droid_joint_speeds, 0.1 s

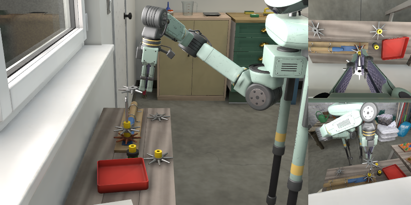R joints 35 114 -64 96 -68 108 -116, 670 147 237, 12 1 -99, -9 100 0, 6. Torso joints 514. Base. Camera 521 1411 644, 9 -93 -35, -100 -9 0

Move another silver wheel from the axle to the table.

[0.34, -0.17, 0.21, 0.83, 0.15, -0.13, 0.31, 1.00, -0.001, 0.000, 0.000, 0.00]
